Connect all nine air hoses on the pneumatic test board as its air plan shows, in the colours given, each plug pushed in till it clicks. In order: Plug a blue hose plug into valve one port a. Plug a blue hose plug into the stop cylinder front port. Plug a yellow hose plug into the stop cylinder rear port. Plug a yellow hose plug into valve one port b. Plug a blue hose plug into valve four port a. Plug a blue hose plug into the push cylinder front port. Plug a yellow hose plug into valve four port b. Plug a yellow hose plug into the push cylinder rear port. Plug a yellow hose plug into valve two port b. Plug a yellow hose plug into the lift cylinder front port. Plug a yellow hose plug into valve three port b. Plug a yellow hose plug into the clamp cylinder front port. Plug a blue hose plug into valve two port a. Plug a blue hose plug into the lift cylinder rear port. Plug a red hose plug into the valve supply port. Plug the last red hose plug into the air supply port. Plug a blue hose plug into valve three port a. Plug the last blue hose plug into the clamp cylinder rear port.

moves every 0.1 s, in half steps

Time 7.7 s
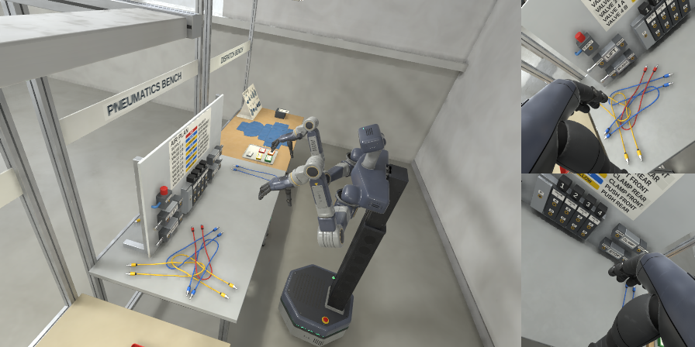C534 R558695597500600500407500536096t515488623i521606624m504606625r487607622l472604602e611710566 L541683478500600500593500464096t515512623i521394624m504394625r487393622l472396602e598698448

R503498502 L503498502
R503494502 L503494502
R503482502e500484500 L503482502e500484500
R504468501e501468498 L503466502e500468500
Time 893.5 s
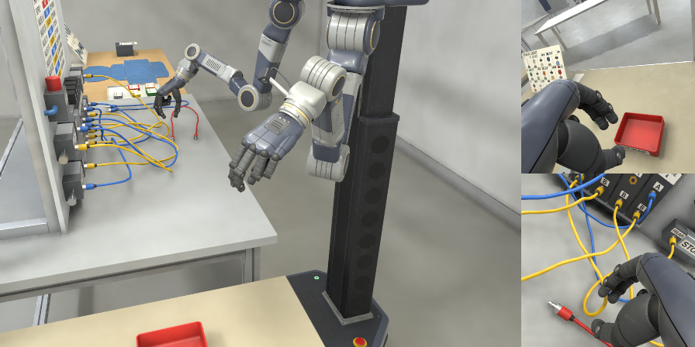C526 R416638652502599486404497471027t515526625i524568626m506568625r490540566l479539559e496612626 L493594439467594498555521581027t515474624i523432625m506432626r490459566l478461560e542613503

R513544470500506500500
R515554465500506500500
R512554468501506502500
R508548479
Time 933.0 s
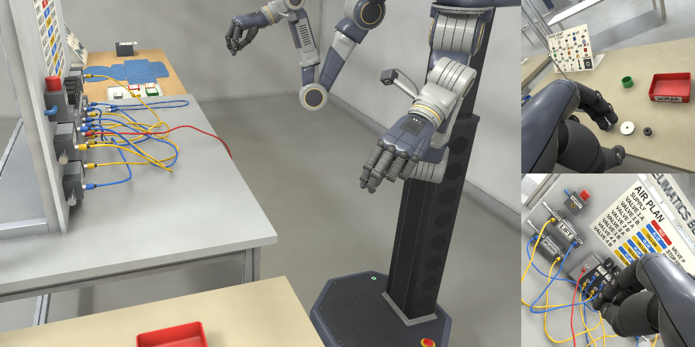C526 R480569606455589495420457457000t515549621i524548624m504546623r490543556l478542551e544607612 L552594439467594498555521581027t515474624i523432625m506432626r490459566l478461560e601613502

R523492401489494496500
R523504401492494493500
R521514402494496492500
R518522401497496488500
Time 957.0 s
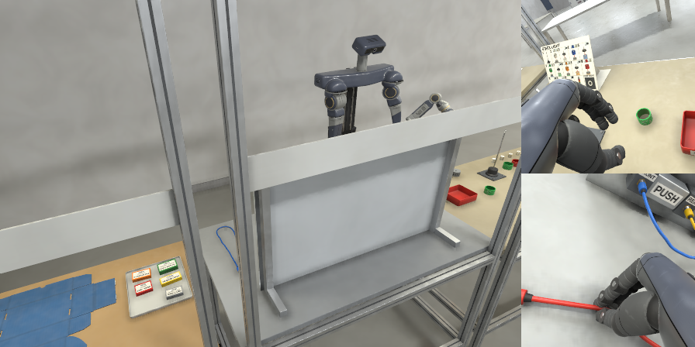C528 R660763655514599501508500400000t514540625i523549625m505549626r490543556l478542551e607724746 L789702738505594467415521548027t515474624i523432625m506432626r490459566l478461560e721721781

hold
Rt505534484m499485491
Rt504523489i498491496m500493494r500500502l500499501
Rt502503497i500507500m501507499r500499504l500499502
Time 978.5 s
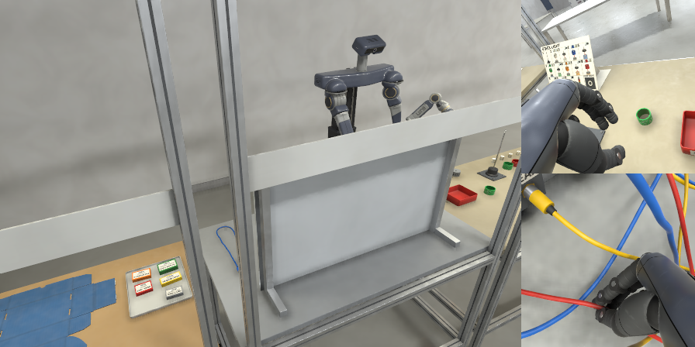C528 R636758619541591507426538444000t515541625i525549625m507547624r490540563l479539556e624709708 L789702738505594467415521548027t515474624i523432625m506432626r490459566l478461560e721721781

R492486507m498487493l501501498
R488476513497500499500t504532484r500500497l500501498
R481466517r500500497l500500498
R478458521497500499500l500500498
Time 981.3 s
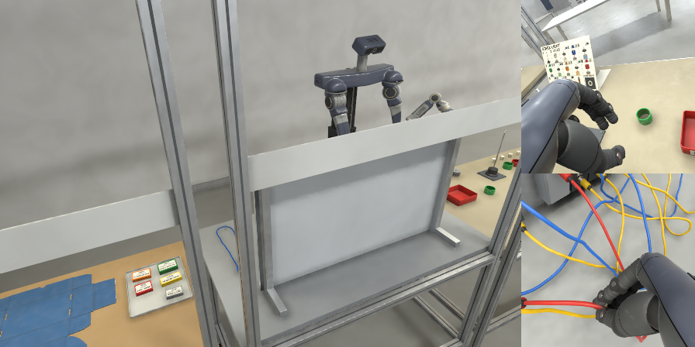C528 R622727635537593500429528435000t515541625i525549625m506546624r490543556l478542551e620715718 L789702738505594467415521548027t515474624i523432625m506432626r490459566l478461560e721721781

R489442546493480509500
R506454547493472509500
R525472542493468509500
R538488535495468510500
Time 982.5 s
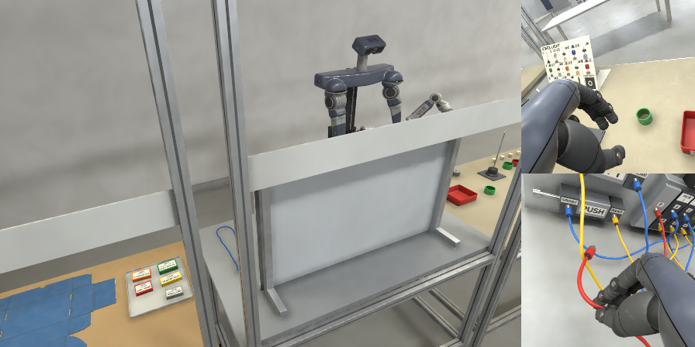C528 R645728655517599503487505401000t515541625i525549625m506545624r490543556l478542551e614722735 L789702738505594467415521548027t515474624i523432625m506432626r490459566l478461560e721721781

R545570501492474503500
R542574500494476502500
R535576498494480502500
R527580497496486499500
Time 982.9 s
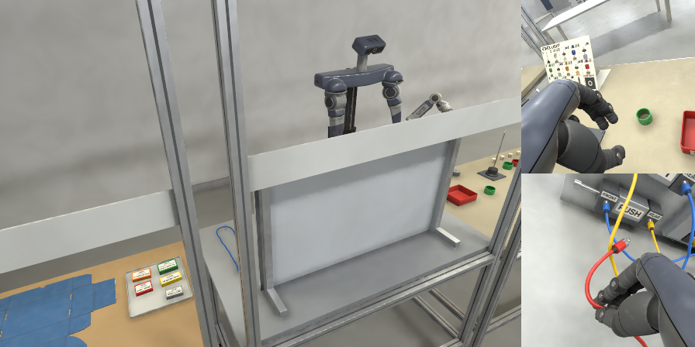C528 R653742654514599502503502400000t515541625i525549625m506545624r490543556l478542551e610724742 L789702738505594467415521548027t515474624i523432625m506432626r490459566l478461560e721721781

R514582497497492499500
R504582499498498501500
R497570499498502501500
R496554499
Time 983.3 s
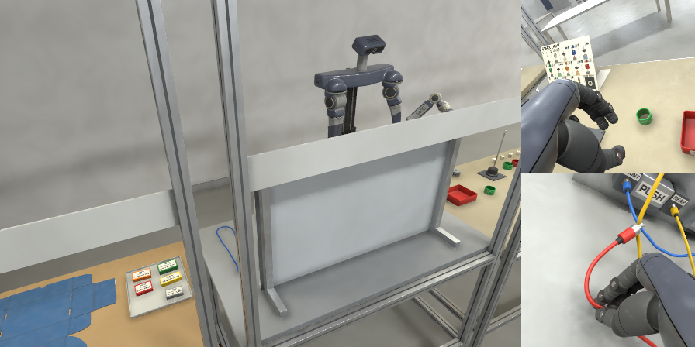C528 R655759654514599501506501400000t516541625i525549625m506545624r490543556l478542551e607724746 L789702738505594467415521548027t515474624i523432625m506432626r490459566l478461560e721721781

R496528501497502499500
R496508501
hold
hold
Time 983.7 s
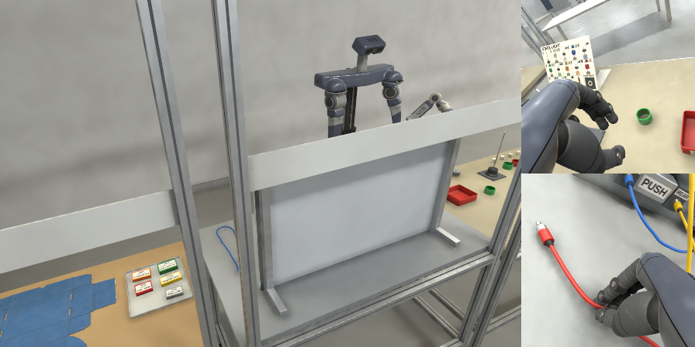C528 R655763654514599500505500400000t516541625i525549625m506545624r490543556l478542551e606724747 L789702738505594467415521548027t515474624i523432625m506432626r490459566l478461560e721721781

hold
hold
R498498501
R497498499
hold
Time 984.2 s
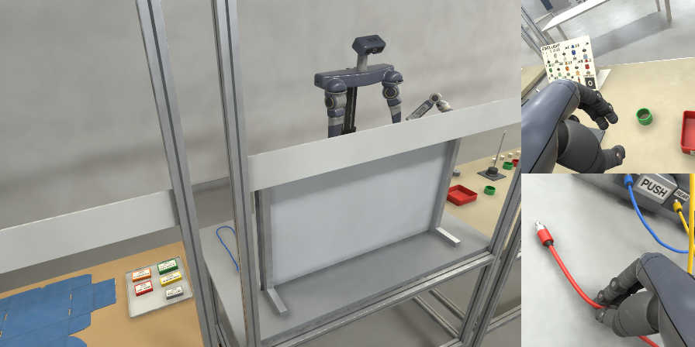C528 R654763653514599500505500400000t516541625i525549625m506545624r490543556l478542551e606724747 L789702738505594467415521548027t515474624i523432625m506432626r490459566l478461560e721721781

hold
hold
Rt503528487i495487494m499491494r500500501
Rt501512494i499502500m500503498r500498503l500499501
Rt499492499i499514501m501517501r500499505l500499504
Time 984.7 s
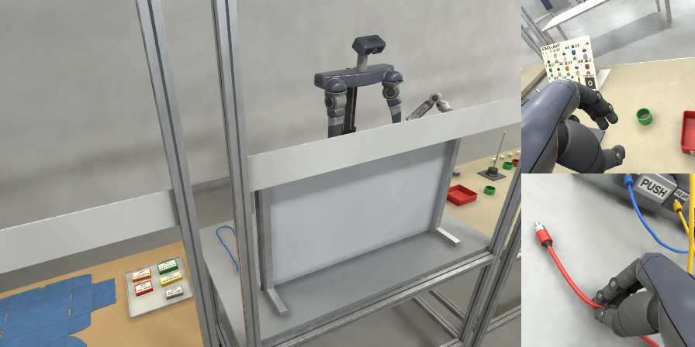C528 R654763653514599500505500400000t517541624i527549625m506546624r490542557l478542551e606724747 L789702738505594467415521548027t515474624i523432625m506432626r490459566l478461560e721721781

Rt498484500i497519500m501521501r500498506l501498505
Rt499481501i499517500m500520502l501499504
Rt500489501i499509500m500510501r500500502
Rm500503500r500500502l500500502
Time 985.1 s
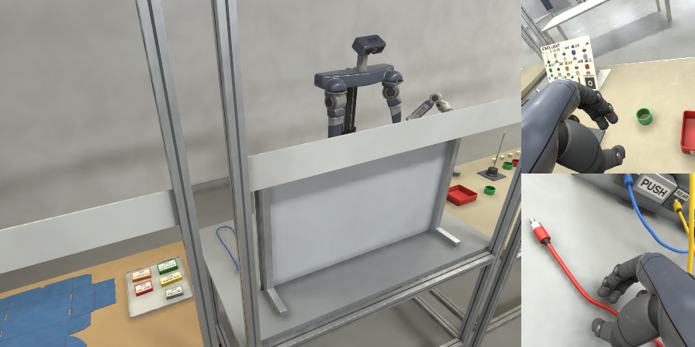C528 R654763653514599500505500400026t515527624i524567626m506568625r490541563l479540556e606724747 L789702738505594467415521548027t515474624i523432625m506432626r490459566l478461560e721721781

Rm500499500r500500502
R501488502500502500500t500501500i500499500r500499503l500500502
R503472501r500500502
R509456497500508500500l500500501
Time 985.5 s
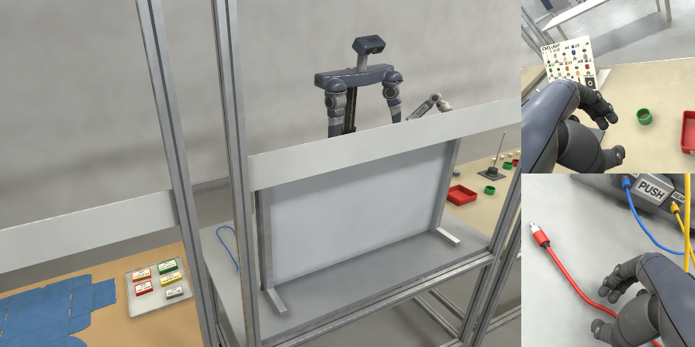C528 R655760653514599500504500400027t515526624i524568626m506568625r490540565l478540558e607724746 L789702738505594467415521548027t515474624i523432625m506432626r490459566l478461560e721721781

R519444493500516500500
R528452490500522500500
R536472489500528500500l501499501
R540488488499530503500
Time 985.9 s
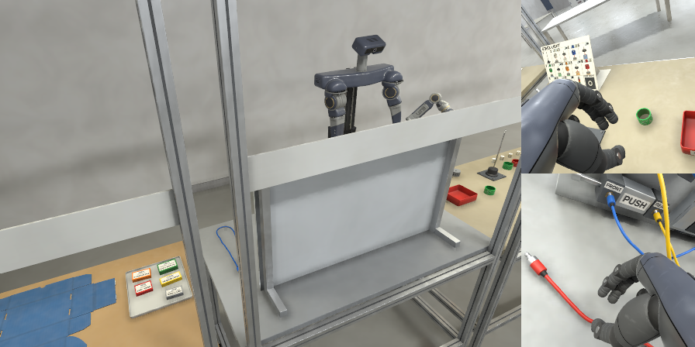C528 R661751651514599498488500401027t515526624i524568626m506568625r490541566l478540559e612723740 L789702738505594467415521548027t515474624i523432625m506432626r490459566l478461560e721721781

R540492488499530503500
R540494488498532501500
R540494488498532501500
R538492489501532502500
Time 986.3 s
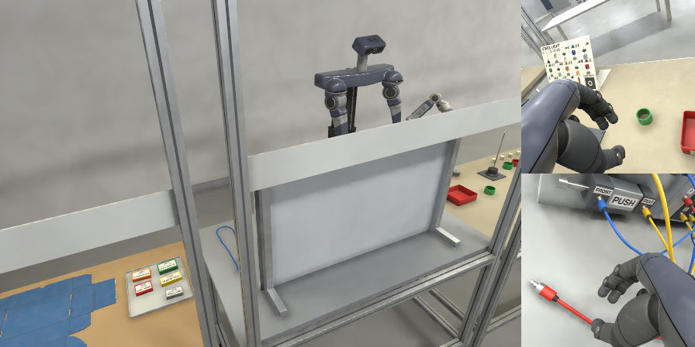C528 R669750648512599494467498406027t515526624i524568626m506568625r490541566l479539560e622720732 L789702738505594467415521548027t515474624i523432625m506432626r490459566l478461560e721721781

R538492487501532502500e560474470
R530494489498524501500
hold
R501498502500502500500
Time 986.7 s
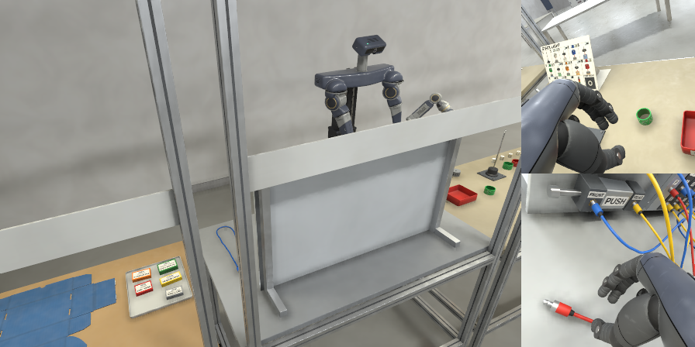C528 R677749645509599492449497414027t515526624i524568626m506568625r490541566l479539560e630716728 L789702738505594467415521548027t515474624i523432625m506432626r490459566l478461560e721721781

hold
hold
R521522488500492500500
R544546476500484500500
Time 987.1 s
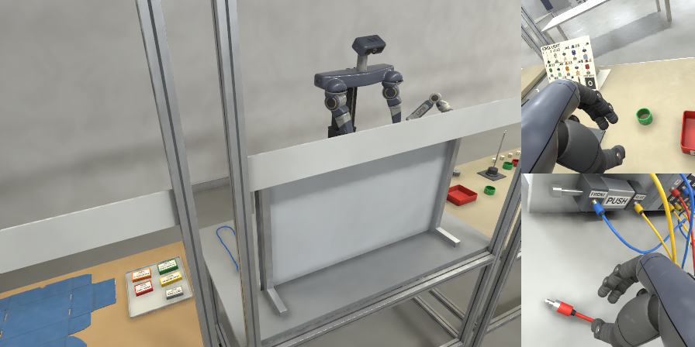C528 R677749645509599492450498414027t515526624i524568626m506568625r490541566l479539560e631715727 L789701738505594467415521548027t515474624i523432625m506432626r490459566l478461560e721721781

R541556477500486500500
R527554486500490500500
R511542496
R500528500
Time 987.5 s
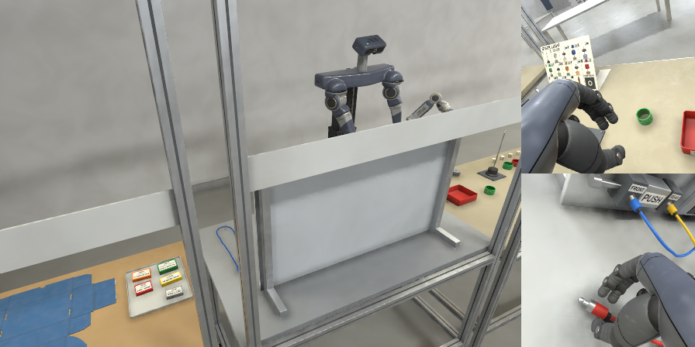C528 R685762641509599493458498409027t515526624i524568626m506568625r490541566l479539560e634713724 L789702738505594467415521548027t515474624i523432625m506432626r490459566l478461560e721721781

R496514501
hold
hold
Rt500504500i500494499m500496500
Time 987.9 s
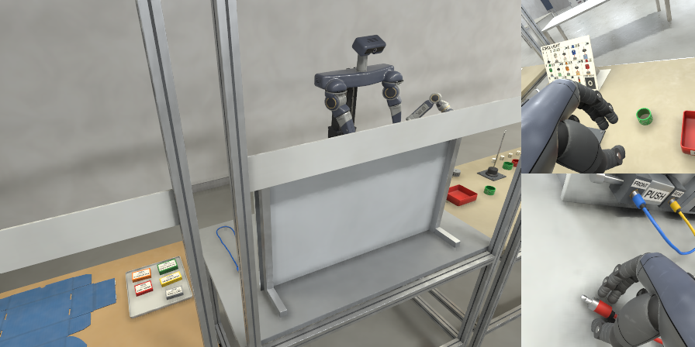C528 R685764641509599493458497409026t515526624i524568626m506568625r490541566l479539560e634713724 L789702738505594467415521548027t515474624i523432625m506432626r490459566l478461560e721721781

hold
Rt500504500i500494500m500495500
Rt500504500i500496500m500496500
Rt500504500i500496500m500496500
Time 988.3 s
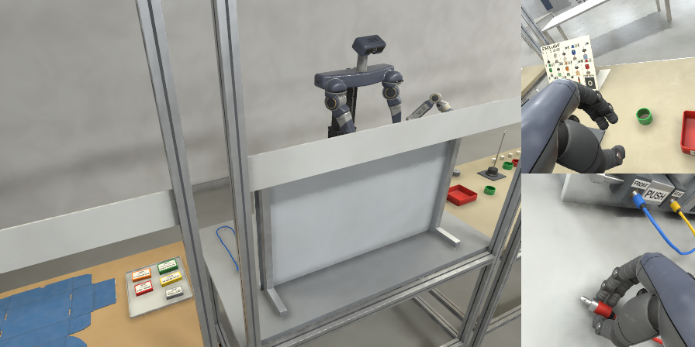C528 R685764641509599493458497409015t515531624i524560625m506562625r490541566l479539560e634713724 L789702738505594467415521548027t515474624i523432625m506432626r490459566l478461560e721721781

Rt500504500i500495500m500496500
Rt500504500i500495500m500496500
Rt500499500i499500500m500496500
R496500501t500505499i499497499m500499500
